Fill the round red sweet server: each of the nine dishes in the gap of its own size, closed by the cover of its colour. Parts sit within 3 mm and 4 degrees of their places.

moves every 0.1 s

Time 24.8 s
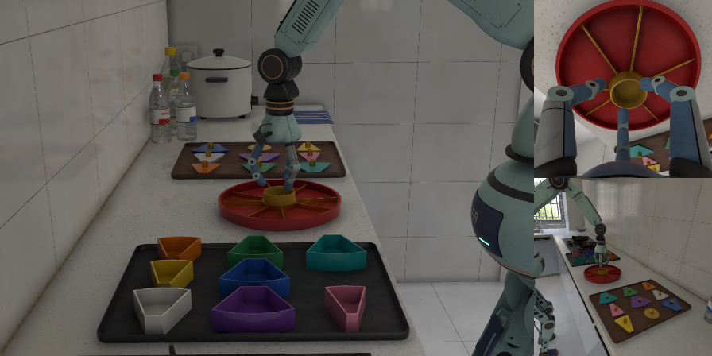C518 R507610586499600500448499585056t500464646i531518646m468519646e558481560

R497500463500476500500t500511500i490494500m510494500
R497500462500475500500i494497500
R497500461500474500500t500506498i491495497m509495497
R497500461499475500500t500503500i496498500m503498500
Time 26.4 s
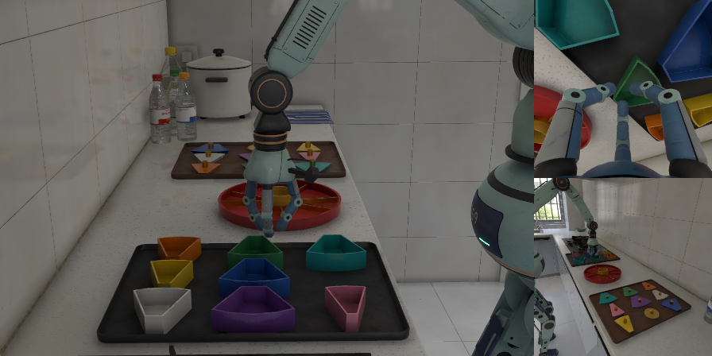C518 R502612524500600500408500461024t500480646i517510646m483510646e553480528

hold
hold
hold
R501508500t500504500i496498500m503498500
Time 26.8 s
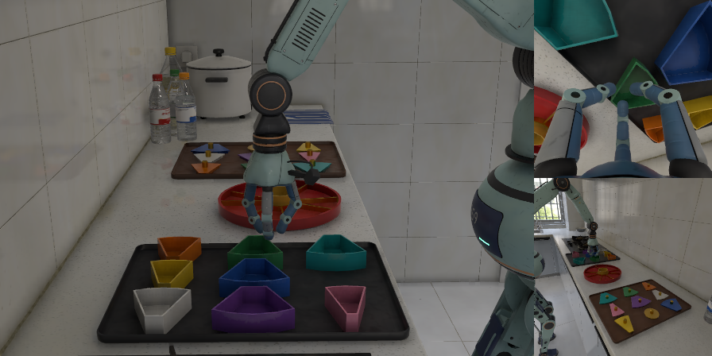C518 R501613523500600500408500460024t500480646i517510646m483510646e553480527

R501515501
R500516501t500504500i496498500m504498500
R500514501t500504500i496498500m504498500
R501510500t500504500i496498500
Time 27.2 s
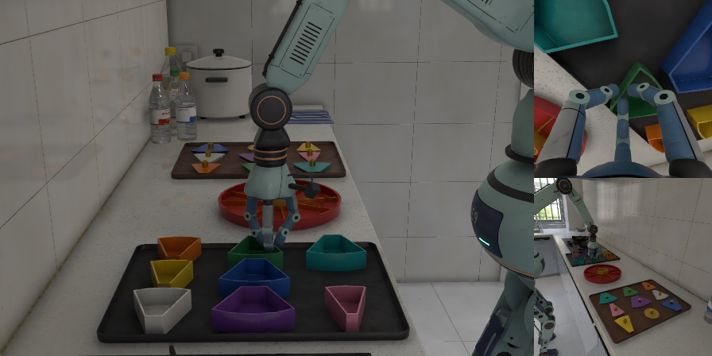C518 R502619524500600500408500460014t500485646i513508646m487507646e550484527

R501505500t500504500i496498500m504498500
R500502500t500504500i496497500m504498500
Rt500504500i496497500m504498500
Rt500504500i496497500m504498500
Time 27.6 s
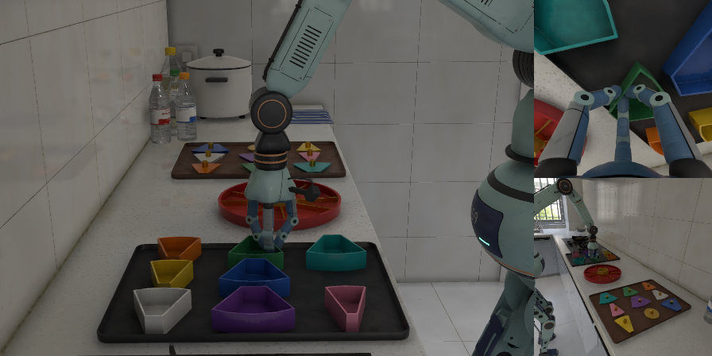C518 R502620524500600500408500460006t500489647i509506647m491506647e549485527

Rt500499500i495497500m500499500
Rt500502499i498498498m501499499
R500499500t500512494i486491490m514491491
R500492500t500523486i476485479m525485480
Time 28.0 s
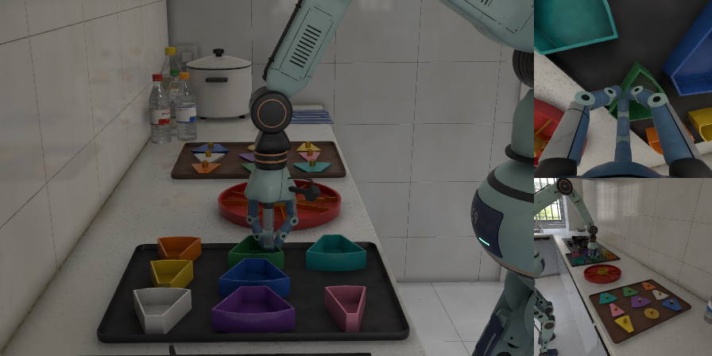C518 R502620524500600500408500460002t500490647i506505646m492505646e549485527

R500483500t500528480i470481471m531481471
R500473504500504500500t500527481i471481472m529482473
R499467510500509500500m529482473
R496473522500519500500
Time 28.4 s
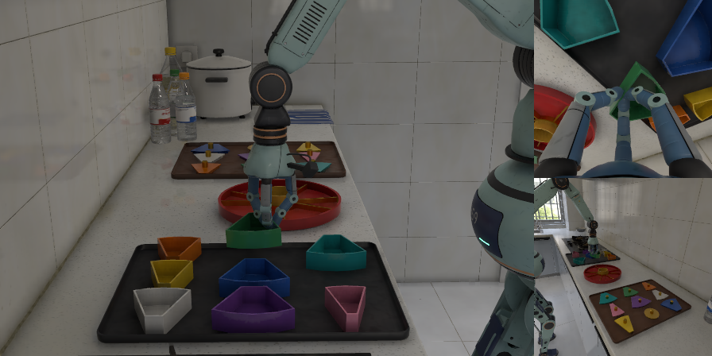C518 R501608527500600500405500469000t500492645i505505645m495505645e555478529

R495485535500530500500t500525483i470481472
R493494545500540501500
R492498551500546501500
R492500554500548501500
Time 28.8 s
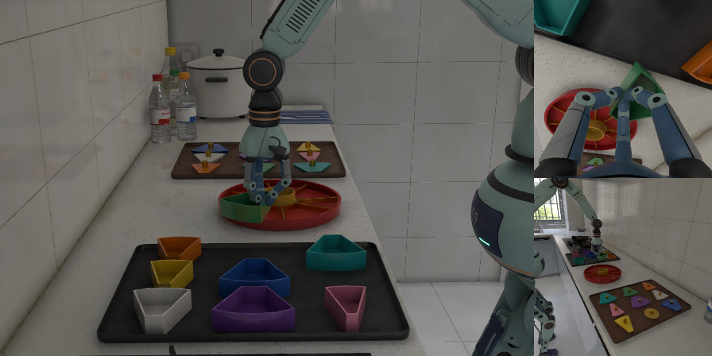C518 R498606547499600500405499530000t500492645i505505645m494505645e556477538

R492500554500547501500i471481472
R492500553501547501500
R493500552501547500500
R493500553501547500500
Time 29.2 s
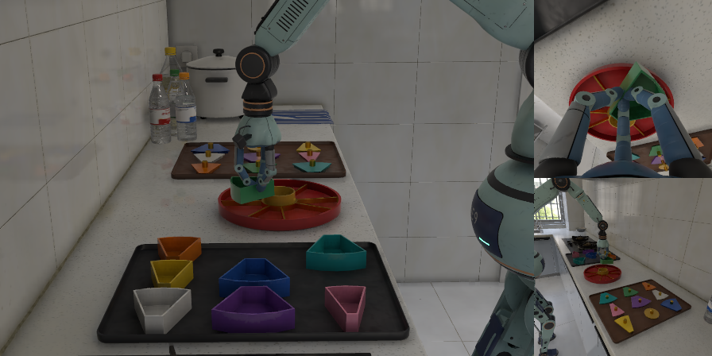C518 R495606570500600501448499585000t500492645i505505645m494505645e554481550

R492499554501548501500
R492499552502547501500
R492500552502546500500
R493502549501543500500
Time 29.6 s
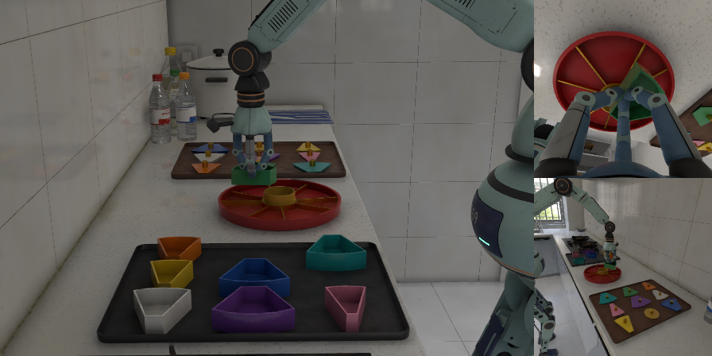C518 R492606593501600503515497599000t500492645i505505645m494505645e553488561

R494504543501539500500
R495505532501530500500
R497505519501518501500
R498503509501508501500
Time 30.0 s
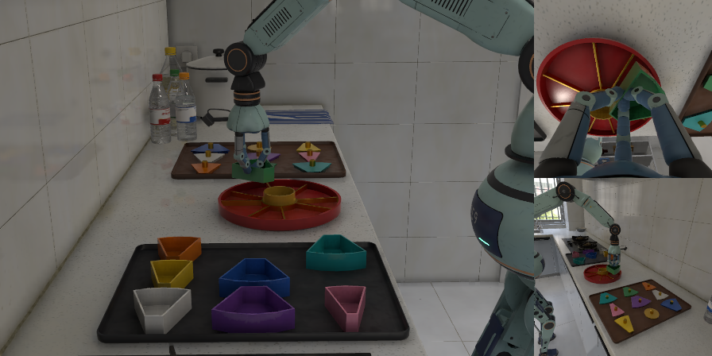C518 R490608605502600503551497586000t500492645i505505645m494505645e552495569

R499501502501502500500
hold
hold
hold
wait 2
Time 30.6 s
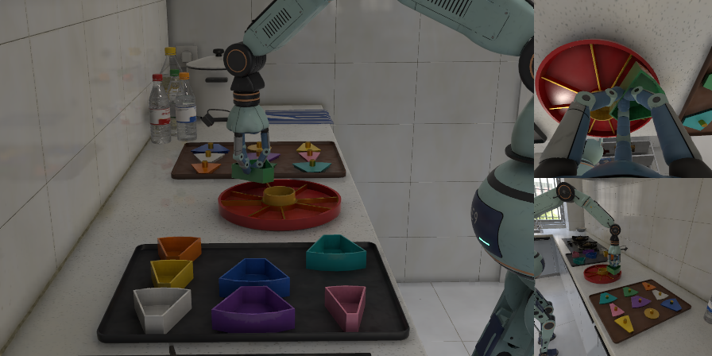C518 R490608605502600503552496585000t500492645i505505645m494505645e551496569

R500508500502499499500
R499515500503499498500
R499515500
R500511500
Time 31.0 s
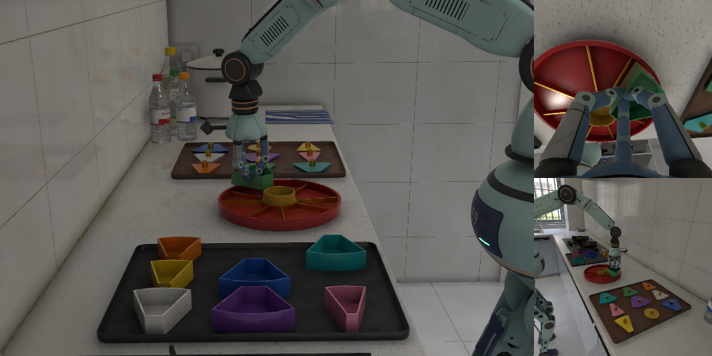C518 R489613605504600506551493586000t500492645i505505645m494505645e550499569

R501510500
R500509500
R500509500
R500508500
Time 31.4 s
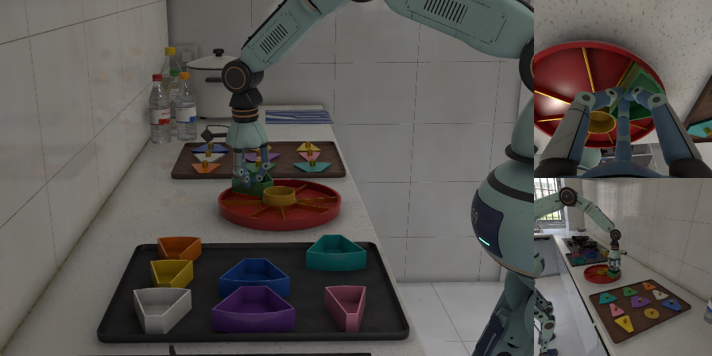C518 R490617605504600506551493586000t500492645i505505645m494505645e548502569

R500506500
R500504500
hold
hold
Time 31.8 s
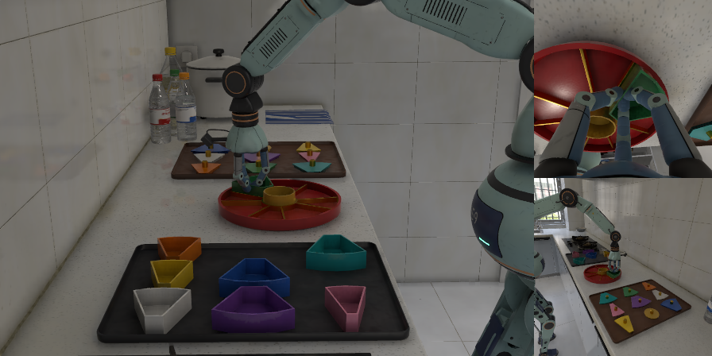C518 R490619605504600506551493586000t500492645i505505645m495505645e548503570

R500500500500499500500t500520487i477485480m523486481
Rt500507497i491494495m509495495
Rt500499500i501500500m499500500
R500499500t500497500i503501500m497501500
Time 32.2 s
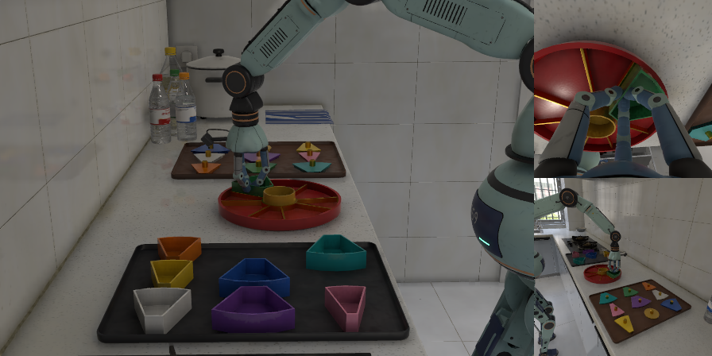C518 R490619605504600506550493586002t500490646i506506646m493506646e548503570

R500493499500499500500t500495499i504502499m496502499
R500486497t500490500i510504500m492504500
R498480490500496500500t500490500i511505501m491504501
R497480479500492500500t500494501i508503501
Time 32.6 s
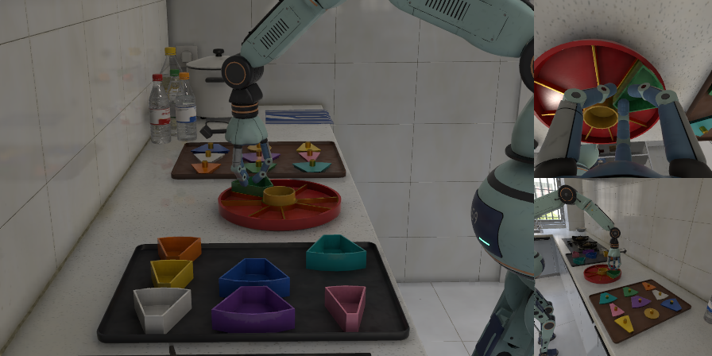C518 R489613602503600506546493588021t500480646i515510646m485509646e549499568

R493486464500487500500
R491495451500483500500
R490500442499480500500
R489500440499479500500
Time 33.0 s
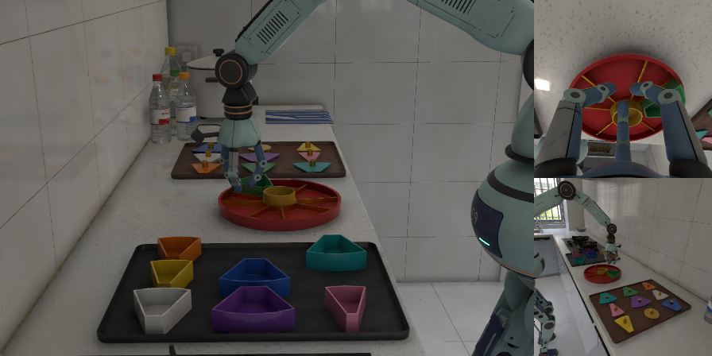C518 R485610581501600506521494597025t500479647i517510646m483510646e548493557

R490500439499478500500
R489500440498478500500
R489500439498478500500
R489500440499478500500
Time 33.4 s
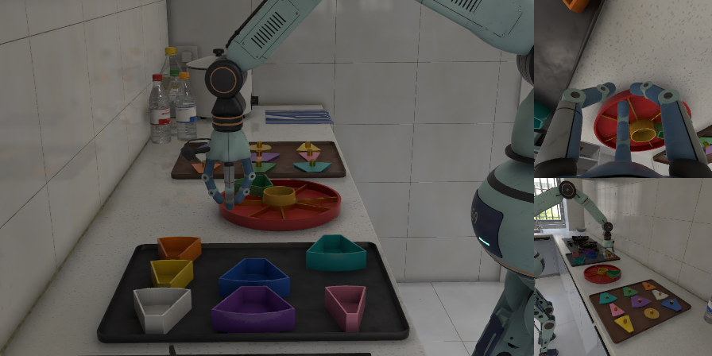C518 R480610554499600505488495599025t500479647i517510646m483510646e546491544

R490500440499478499500
R490500440498479499500
R489500439498478500500
R489500441499478500500
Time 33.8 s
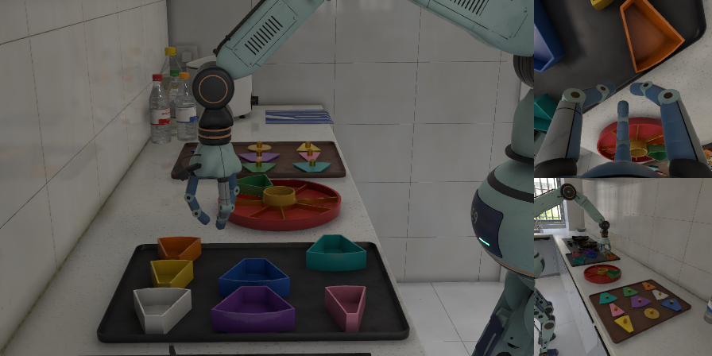C518 R476610528499600503456496590025t500479647i517510646m483510646e544493531

R489500439499478500500
R489500439498479499500
R489500440498479499500
R489501441499478500500
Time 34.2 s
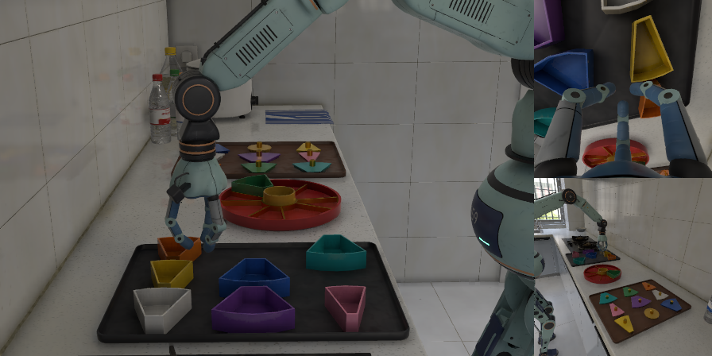C518 R471610502499600502430498571025t500479647i517510646m483510646e543499517

R489500440499478500500
R490500441499479500500
R491502445499480500500
R491504451499483500500
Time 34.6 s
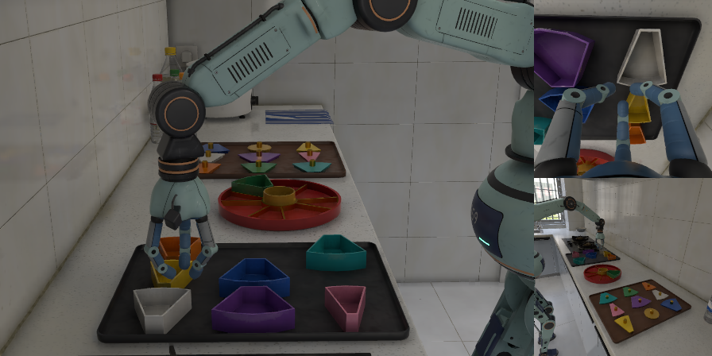C518 R466611477500600501411499546025t500479647i517510646m483510646e541510504

R493505466499488500500
R496506478499492500500
R498504490
R500502497500499500500
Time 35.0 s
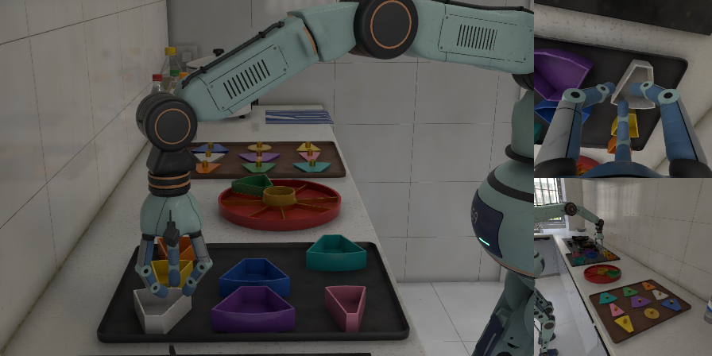C518 R465613469500600500407500537025t500479647i517510646m483510646e540519499

hold
hold
R499508500t500505500i496498500m503498500
R499515499
R500517499t500505500i496498500m503498500
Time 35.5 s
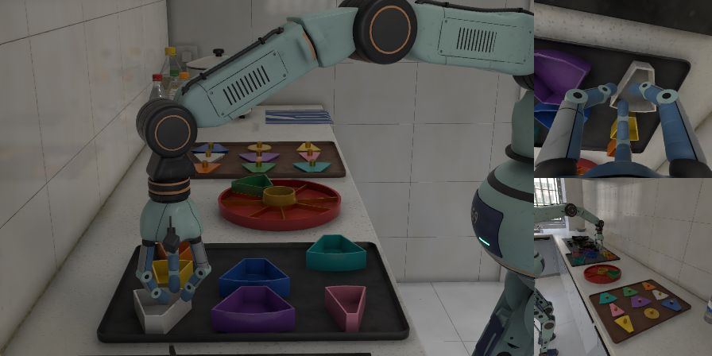C518 R465616468500600500407500537019t500483647i515509646m484509646e540522499

R500513500t500505500i496497500m504498500
R500509500t500505500i496497500m504498500
R500506500t500505500i496497500m504498500
Rt500505500i496497500m504497500
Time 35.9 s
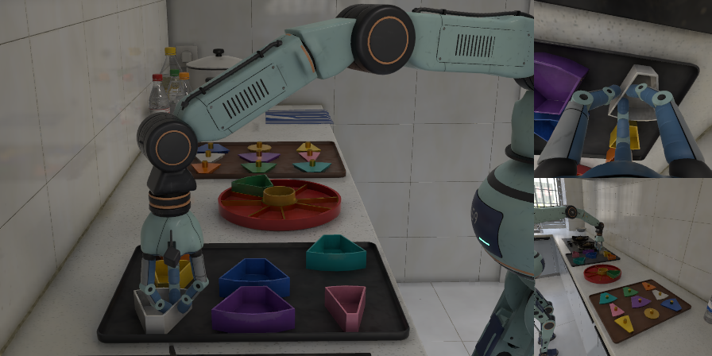C518 R465620468500600500407500537009t500488647i511506647m488507646e540525498

Rt500505500i496497500m504497500
Rt500500499i501500500m504497500
Rt500499499i501500499m505497499
Rm505496499
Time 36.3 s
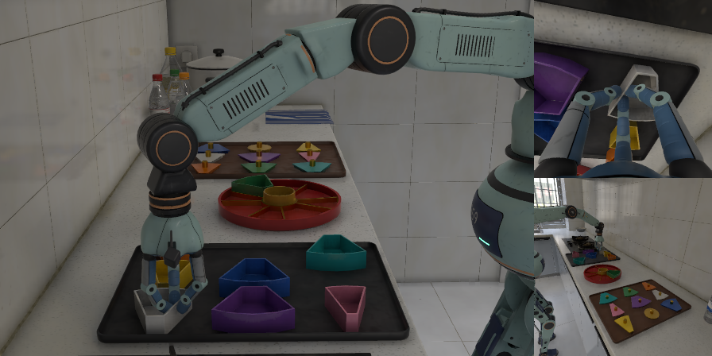C518 R465620468500600500407500537006t500489647i510506647m492506647e540525498

R500499500t500506497i493496496m506496496
R500493500t500517491i480488487m518489486
R500484501t500526484i471483477m527483475
R501473505t500527482i470482473m530481471
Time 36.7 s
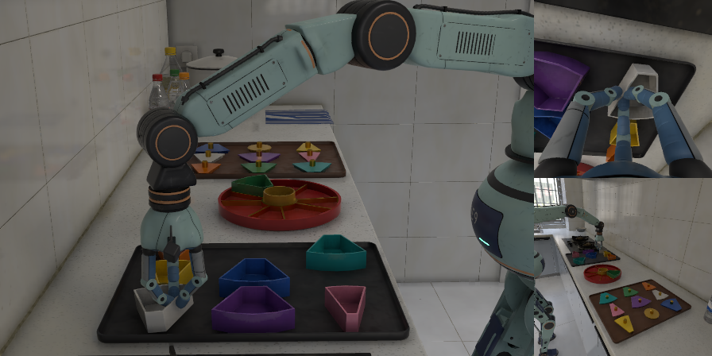C518 R465617468500600500407500537000t500491646i506504645m495504645e540523499

R504466511
R509472524500501500500
R514484539
R517494550500502500500
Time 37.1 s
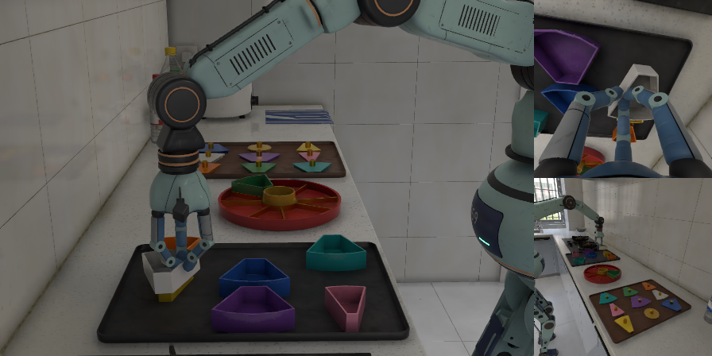C518 R468606478499600500407499538000t500491646i505504644m495504645e543506504

R520498558500502500500
R522499561501502500500
R522499560501502500500
R521500559501502500500
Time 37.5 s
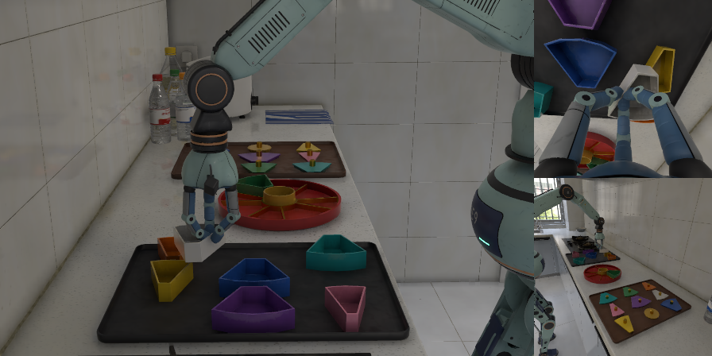C518 R477606504498600500408499540000t500491646i505504644m495504645e547491517

R521500561501502500500
R521499561501502500500
R521499560501502500500
R521500560501502500500
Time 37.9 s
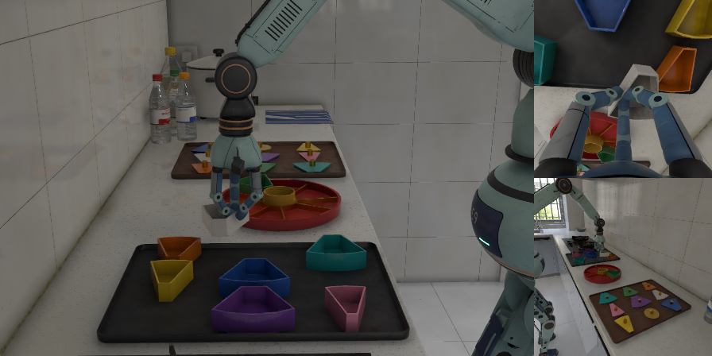C518 R487606530498600500410498543000t500492646i505504644m495504645e551483531

R521500560501502500500
R521499559501502500500
R522499561501502500500
R522500561501502500500
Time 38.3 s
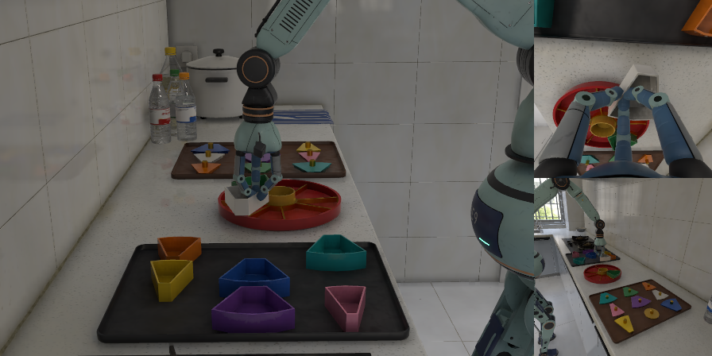C518 R496606556497600501411497546000t500491646i505504644m495504645e555479544

R521500560501502500500
R521500560501503500500
R521499560
R521500559501502500500
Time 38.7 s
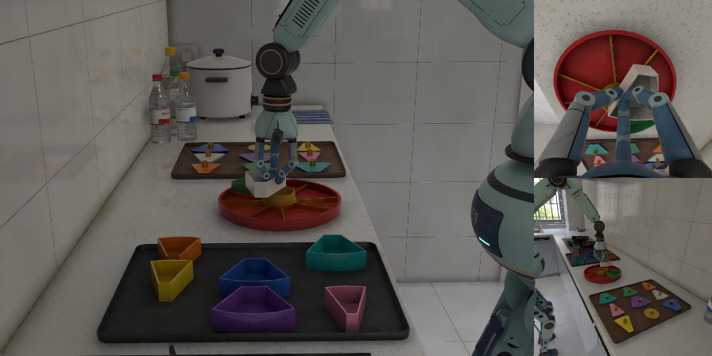C518 R505606582497600501413497548000t500491646i505504644m495504645e560478558

R521500560501502500500
R520502556501502500500
R518503550501502500500
R512505535
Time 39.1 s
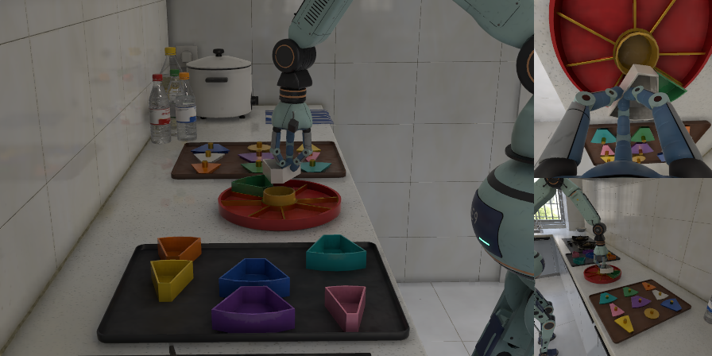C518 R514607606497600501414497551000t500491646i505504644m495504645e564480570

R508506522
R504504510
hold
hold
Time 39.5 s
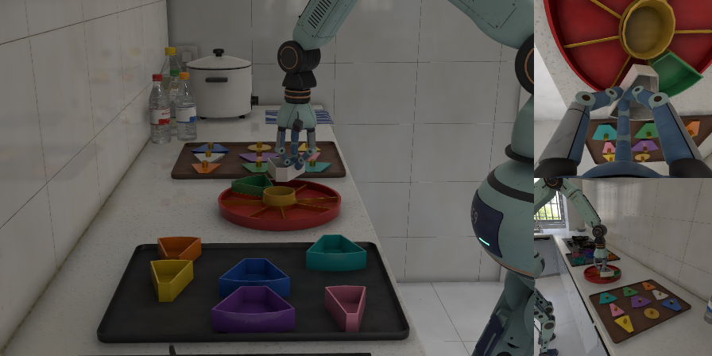C518 R516608612497600502414496551000t500491646i505504644m495504645e564482574

hold
hold
hold
hold
R501507500501500502500
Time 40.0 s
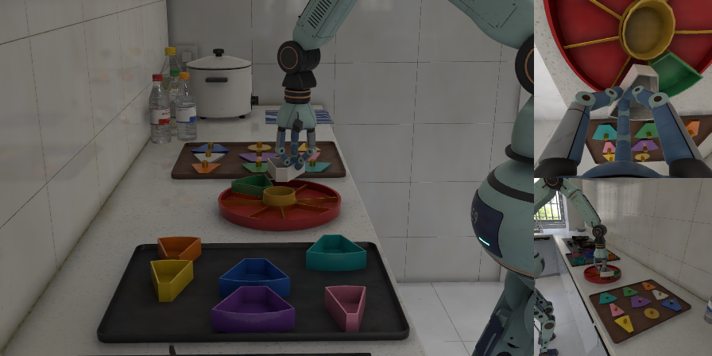C518 R516609612496600502414496551000t500492646i505504644m495504645e564482574

R502514501
R502515501500501501500
R501512500
R500509500500500501500
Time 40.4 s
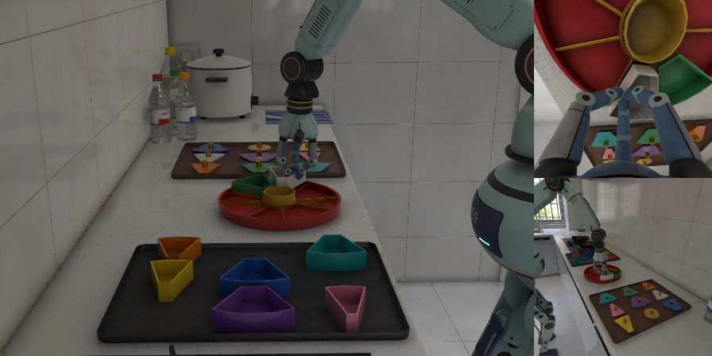C518 R517615612495600502415494552000t500491646i505504644m495504645e563485575

R500508500
R500509500
R500508500
R500506500
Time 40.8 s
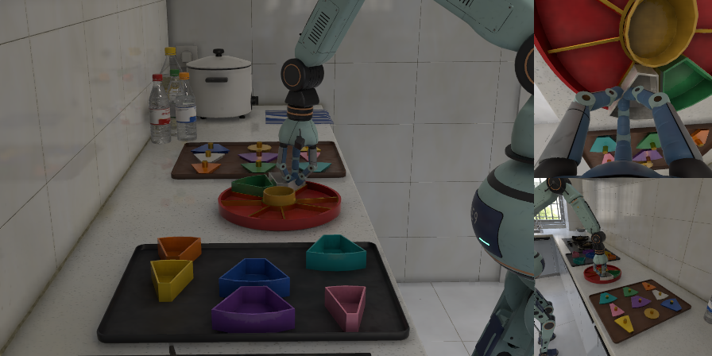C518 R517618612495600502415494552000t500491646i505504644m495504645e562487576

R500504500
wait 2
Rt500520487i477486481m523485480
R500500500500499500500t500507497i492495495m509495495
Rt500499500i501500500m499500500
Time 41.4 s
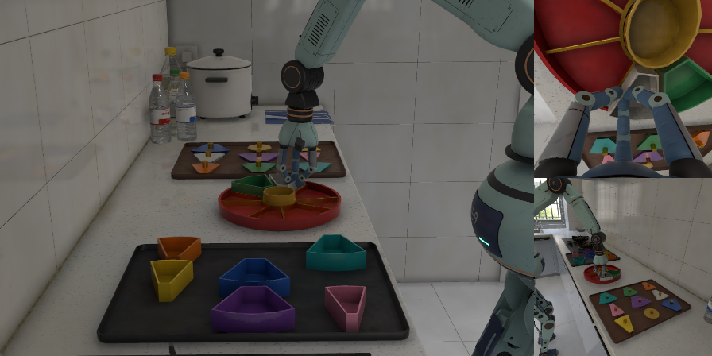C518 R517619612495600502414494551000t500491646i506505645m495504645e561488577

R500499500t500497500i503501500m497501500
R500494499t500495500i504502500m496502500
R500486497t500490500i508504501m490505500
R501480489500499500500t500490500i509504501m490505500
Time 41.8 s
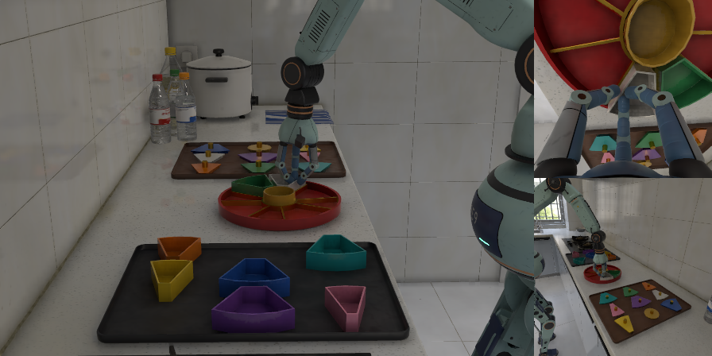C518 R517617612494600502414494551007t500487646i509506645m492506646e562485576

R502480477t500495500i507503501
R502487461500499499500m496501501
R503495449499499498500
R504499442499498498500
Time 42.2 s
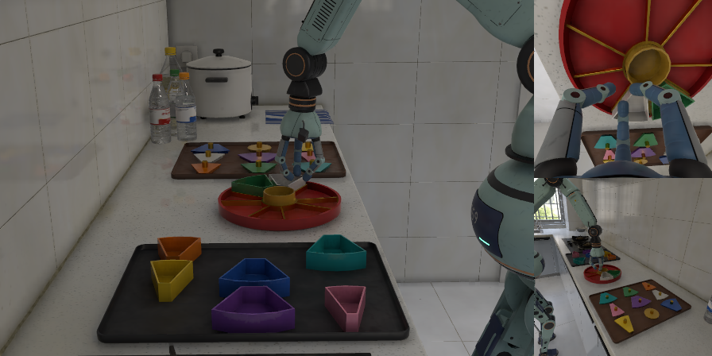C518 R518610596496600502413495550024t500480646i517510646m483510646e564478566

R504500439499498499500
R504500438499498499500
R504500438499498499500
R504500437499498499500
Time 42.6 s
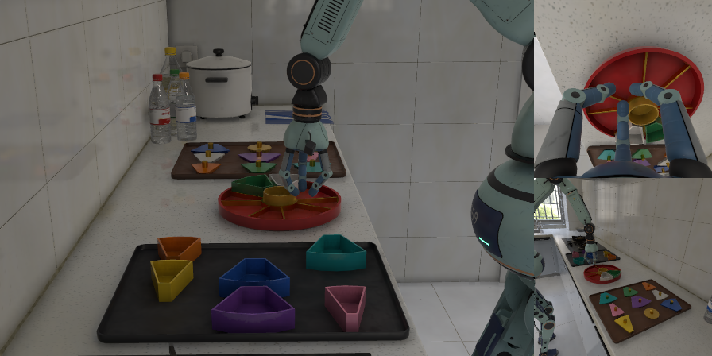C518 R520610570497600502412496547024t500480646i517510646m482510647e563473552

R504500436499498499500
R504500437498498498500
R504500439
R503502442499499499500
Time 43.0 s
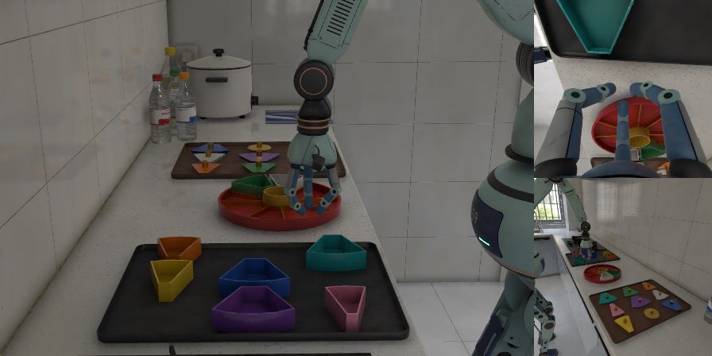C518 R521610545499600501411498545024t500480646i517510646m483510647e562470537

R503505449499498499500
R502506463
R502506477
R501504490
